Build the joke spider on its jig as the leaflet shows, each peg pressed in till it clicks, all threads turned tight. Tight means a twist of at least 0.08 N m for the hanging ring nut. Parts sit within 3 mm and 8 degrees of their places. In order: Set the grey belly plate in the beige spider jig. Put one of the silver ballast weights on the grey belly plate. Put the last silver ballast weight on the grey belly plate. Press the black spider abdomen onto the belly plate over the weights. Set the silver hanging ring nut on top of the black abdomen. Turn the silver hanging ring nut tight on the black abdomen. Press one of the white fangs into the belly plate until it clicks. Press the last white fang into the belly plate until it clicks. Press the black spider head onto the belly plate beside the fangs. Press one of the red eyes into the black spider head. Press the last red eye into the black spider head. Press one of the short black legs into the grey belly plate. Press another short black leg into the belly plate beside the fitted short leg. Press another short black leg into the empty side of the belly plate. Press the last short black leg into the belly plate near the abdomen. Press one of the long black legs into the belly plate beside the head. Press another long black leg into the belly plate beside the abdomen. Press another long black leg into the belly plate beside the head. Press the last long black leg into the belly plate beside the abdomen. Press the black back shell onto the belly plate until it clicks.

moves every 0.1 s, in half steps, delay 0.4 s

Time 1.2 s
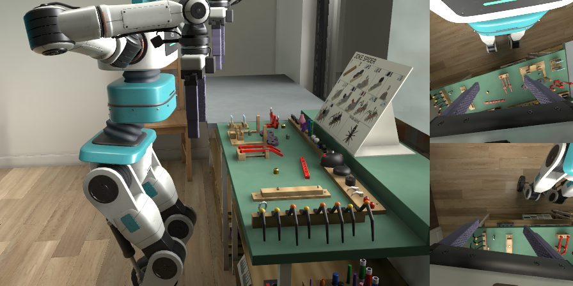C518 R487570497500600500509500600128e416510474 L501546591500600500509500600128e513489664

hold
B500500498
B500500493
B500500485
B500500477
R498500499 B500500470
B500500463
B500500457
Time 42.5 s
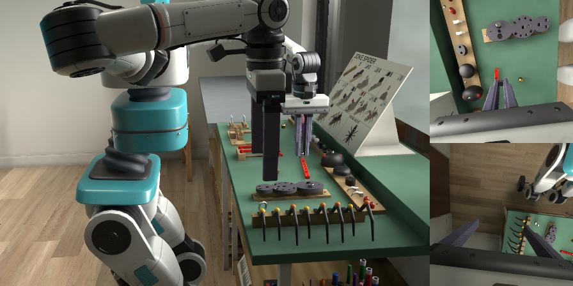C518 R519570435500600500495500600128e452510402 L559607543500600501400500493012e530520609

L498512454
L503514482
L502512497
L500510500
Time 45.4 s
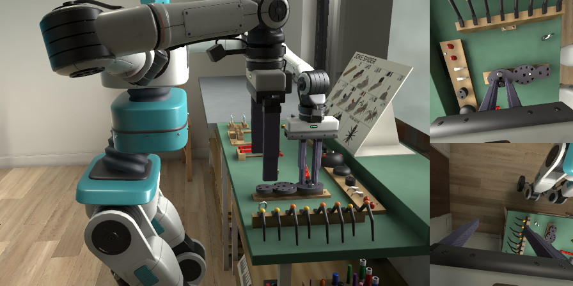C518 R519570435500600500495500600128e452510402 L558615517499600500400499493021e529528584

L529482548500548500500
L546496573500574500540
L557500591500592500540
L562500602500600500540
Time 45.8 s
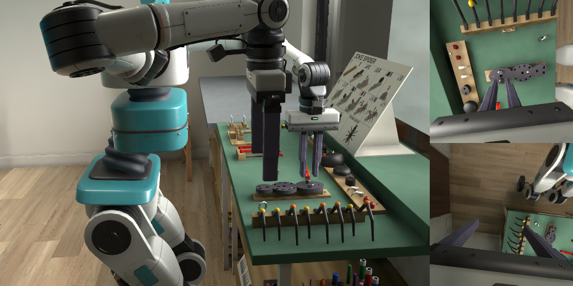C518 R519570435500600500495500600128e452510402 L559608517500600500400500494021e529525585

L565500604500604500500
L564502603500604500500
L562504599501600498500
L552508585501586498500
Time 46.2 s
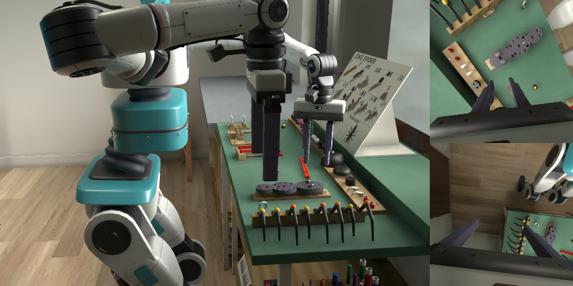C518 R519570435500600500495500600128e452510402 L568606532500600500410500543054e530524596

L534514555500558500500
L517520527500530500500
L507520507
L502518501501502498500
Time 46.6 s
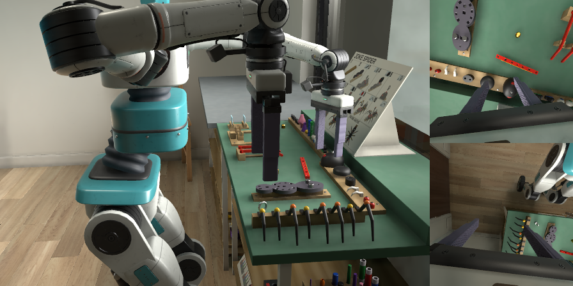C518 R519570435500600500495500600128e452510402 L582606555500600499465501594072e530526608

L498512499
L500508500
L500504500
hold
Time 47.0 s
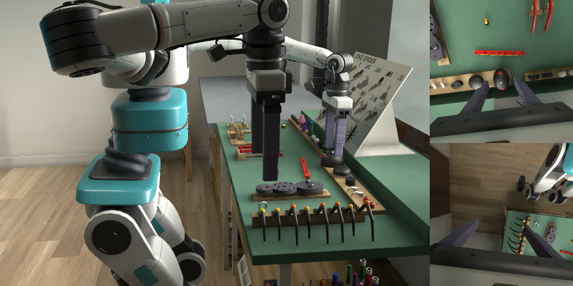C518 R519570435500600500495500600128e452510402 L587610563499600499493501600072e529529610

hold
L500508500
L500516500
L498528499502502501500
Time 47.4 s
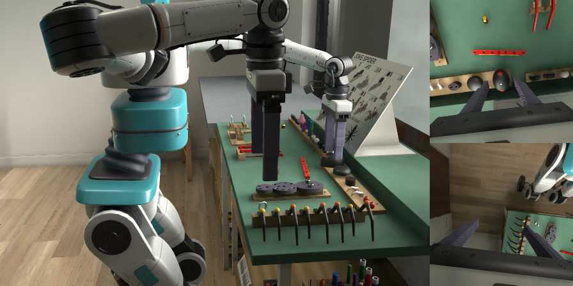C518 R519570435500600500495500600128e452510402 L586612562500600499493501600072e529530609

L498534499
L500526500501500498500
L502514501501500498460
L500506500500500500460
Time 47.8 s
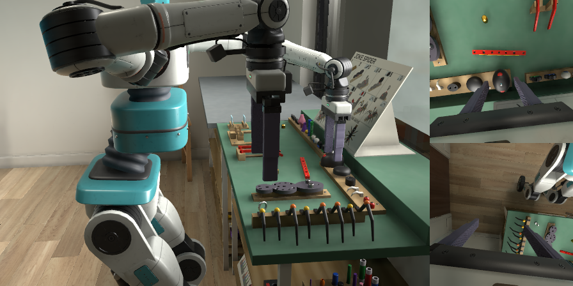C518 R519570435500600500495500600128e452510402 L586614562500600499493501600072e529531609

L500502500500500500460
L500498500500500500460
L500498500500500500490
L500500500500500500490
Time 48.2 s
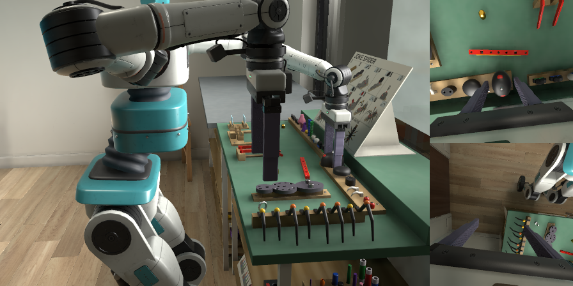C518 R519570435500600500495500600128e452510402 L586619562500600501494499600072e529534608

L500498500500500500490
L500486500
L500470497e499474504
L497448493e501464506
L492434484
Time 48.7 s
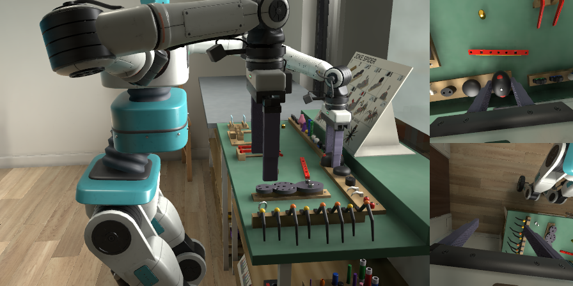C518 R519570435500600500495500600128e452510402 L586619562500600500494500600053e529534608

L473450456
L456472424
L443492402
L440498392
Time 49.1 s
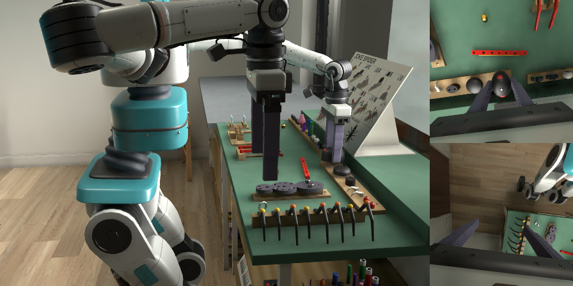C518 R519570435500600500495500600128e452509402 L586613562500600500494500600053e530529608

L437500390
L437500390
L440500395
L448502405
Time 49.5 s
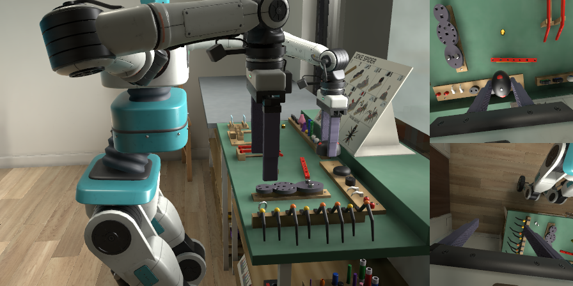C518 R519570435500600500495500600128e452510402 L578605547500600501493499600053e530525603

L464508434
L480514466
L494518488497500500500
L500518497
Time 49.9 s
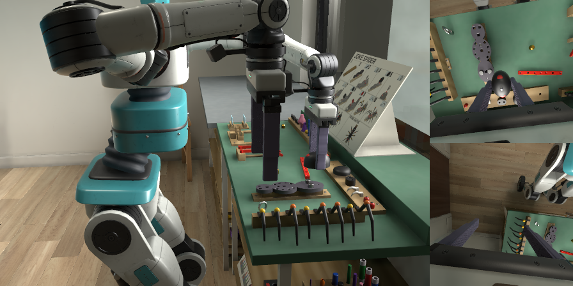C518 R519570435500600500495500600128e452510402 L563606521500600501493499600053e529525584

L500514500
L499512502
L502508501
L502504501
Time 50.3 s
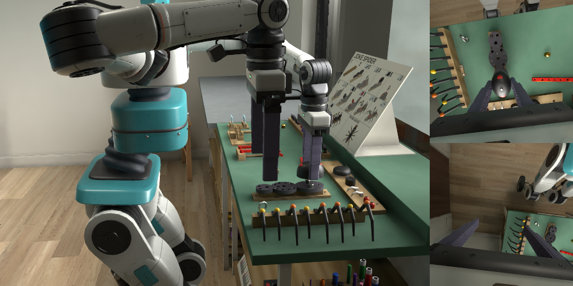C518 R519570435500600500495500600128e452510402 L559608514500600500493500600053e529527581

hold
hold
hold
L500502500
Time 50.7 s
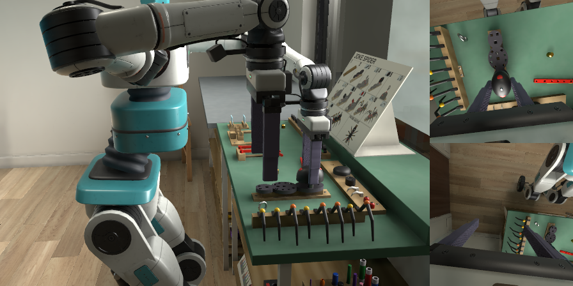C518 R519570435500600500495500600128e452510402 L559611514500600500493500600053e528528581

L499506502
L497510500
L500510500
L500510500
L500510500
L500510500
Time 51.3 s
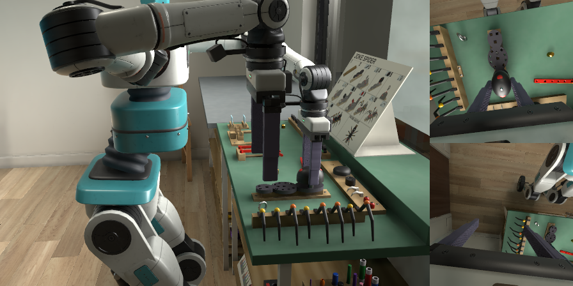C518 R519570435500600500495500600128e452510402 L559612514500600500493500600053e528529581

L498510499
L498514499
L500518500500498500500
L500522500
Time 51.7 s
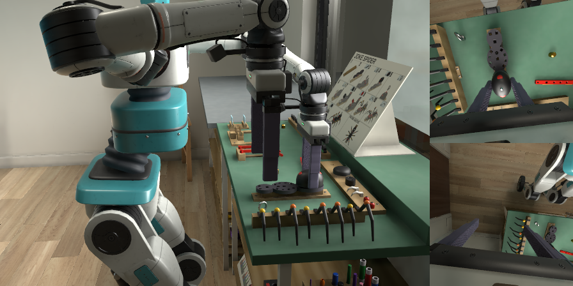C518 R519570435500600500495500600128e452510402 L558614514500600500493500600053e528530581

L500526500500500500500
L499532502
L500534500
L500538500
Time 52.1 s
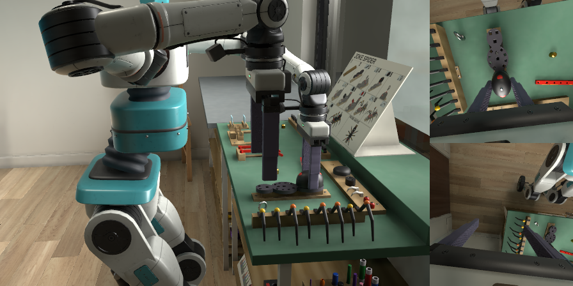C518 R519569435500600500495500600128e452510402 L558614514500600500493500600053e528530580

L503502500
L500502500
hold
hold
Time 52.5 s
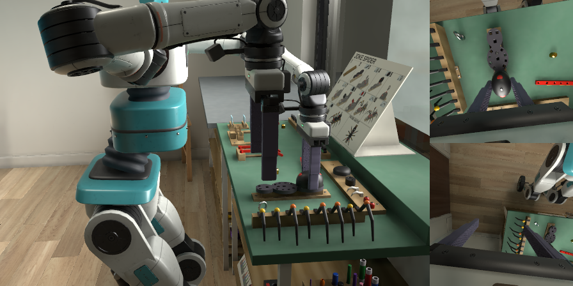C518 R519569435500600500495500600128e452510402 L558614514501600500493500600053e528531580

hold
hold
L500502500500500500511
hold
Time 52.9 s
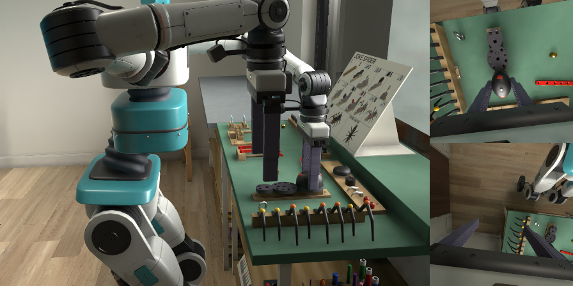C518 R519570435500600500495500600128e452510402 L558615514500600500493500600053e528531581

hold
hold
R500502500 L498498499
R500506507500510500500 L498488499
R503510517500524500484 L500474500
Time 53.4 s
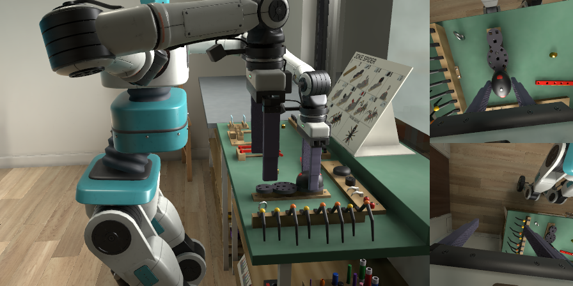C518 R519570435500600500495500600128e452510402 L558615514500600500493500600064e528531581

R506522536500552500500 L502444501
R506534556500580500460 L500416503
R506540566500592500460 L496414522
R507542569500596500460 L491426543
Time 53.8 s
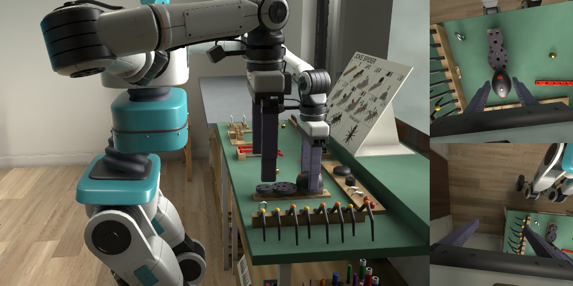C518 R519570436500600500500500600128e452510402 L558613514500600500493500600064e528530581

R507542569501598498460 L486448567
R507542569501600498460 L481476590
R507542569500600500461 L481494605
R508542570500600500500e575576530 L481500612
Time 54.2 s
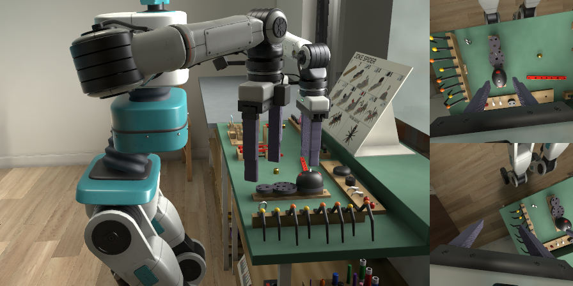C518 R520578448500600500556501583091e462517400 L558597517500600500493500600064e529522584

R507542572500602500500e569570535 L477502614
R508544575501606498500 L474502617
R508546575501606498500 L476502621
R507550572500604500500e555538543 L477502624
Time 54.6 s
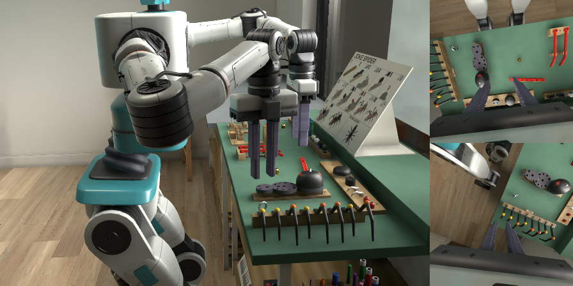C518 R522587464500600500597500523024e478536403 L554591537501600500493500600064e530516605

R506554566500596500500e551506532 L477502624
R504552545501568498500e529502518 L476502618
R502546524503536500500 L477502610
R500536510503516500500 L485500575e449500557
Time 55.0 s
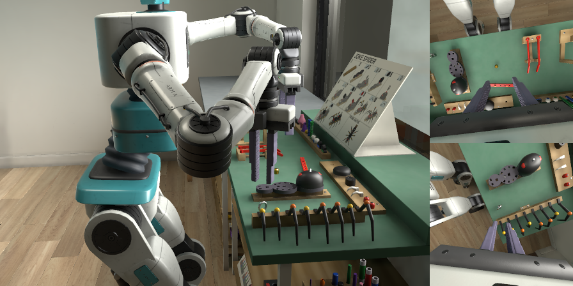C518 R524597480500600500585500448024e493552413 L549591563501600500493501600064e523515630

R500526503 L492500541e474496526
R500520497500500500500 L497502515e491496509
R501514498
R500506500
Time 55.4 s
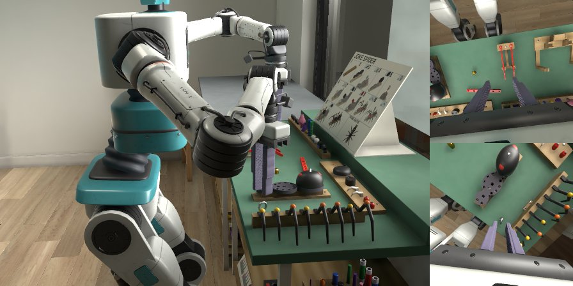C518 R524608488500600500555500417024e500554418 L544591587500600500493501600064e509516651

R500502500
hold
hold
hold
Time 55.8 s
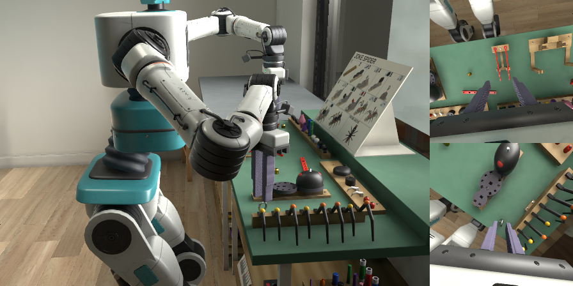C518 R525612488500600500554500416024e499556418 L543592590500600500493500600064e505516655

R500506500500496500500
R502516501500492500500
R502528501500492500500
R502534501500494500500
R503528500
R500514500
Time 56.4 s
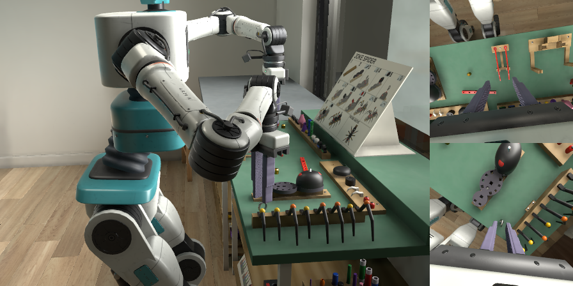C518 R525613488500600500556500417024e499556418 L543591590500600500493500600064e505516654

R500504500
hold
R500500500500498500476
hold
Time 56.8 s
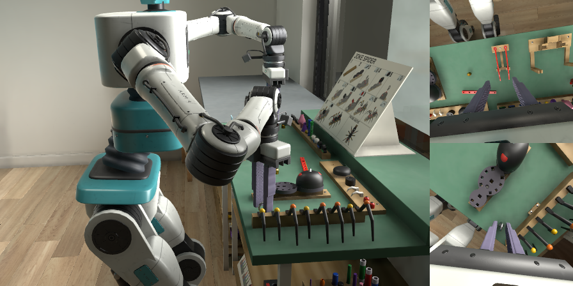C518 R525619488500600500559500419024e498558419 L543591590500600500493500600064e505516654

hold
hold
hold
hold
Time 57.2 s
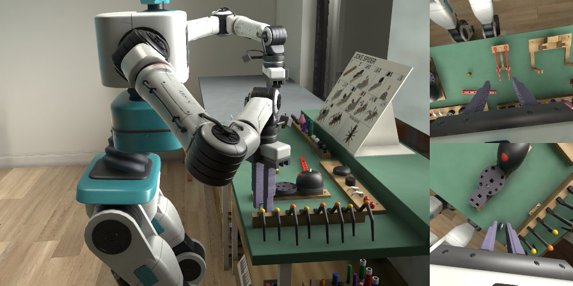C518 R525619488500600500560500420024e498558419 L543592590500600500493500600064e505516654

hold
hold
R500490500
R502474501
R515442511500488500500
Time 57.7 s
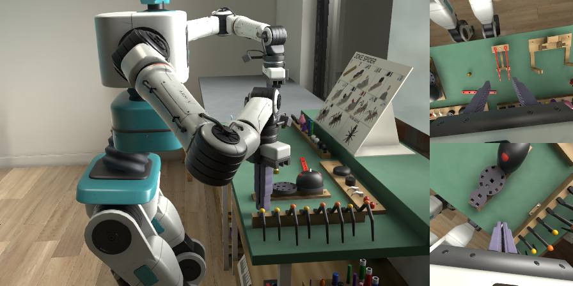C518 R525619488500600500560500420004e498558419 L543592590500600500493500600064e505516654

R533416526500472500500e557470524
R558410547500450500500e585442542 L502500501
R579420562500432500500e595424557
R591448569500422500500e584442568
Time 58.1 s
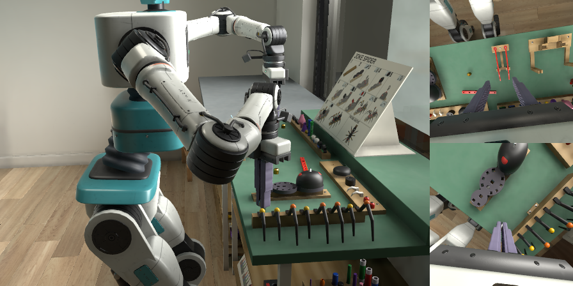C518 R525615489500600500561500421004e498557419 L543591590500600500493500600064e505516654

R593476570500422500500
R586494565501426498500
R576502555502436497500
R549508535502458497500
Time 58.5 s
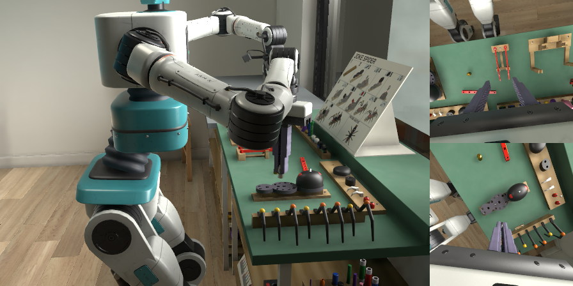C518 R539597500500600500588500452004e515546427 L543591590500600500493500600064e505516654

R523512516501480498500
R509512504
R502510501
R500506500
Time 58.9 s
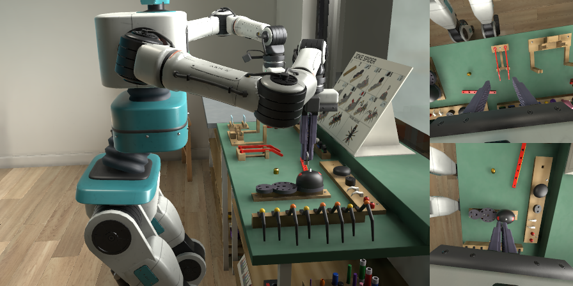C518 R557596512499600500600501501004e527542443 L543591590500600500493500600064e505516654

R500504500
hold
hold
hold
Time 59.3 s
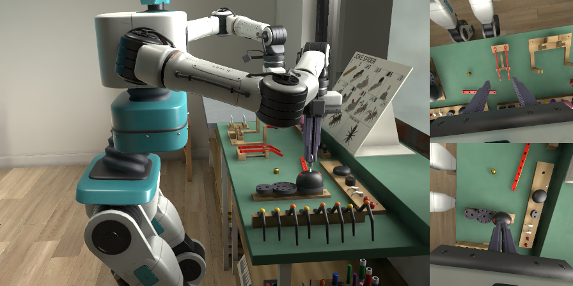C518 R558598514500600500600500507004e528542446 L543591590500600500493500600064e505516654

R500502500
R502508501
R502512501
R502510501498500499500
R500510500
R500510500
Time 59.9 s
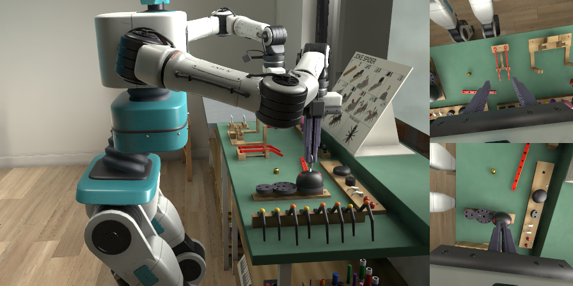C518 R558598514500600500600500506004e528542446 L543591590500600500493500600064e505516654

R501512498
R501516498 L500500500
R500500500
hold
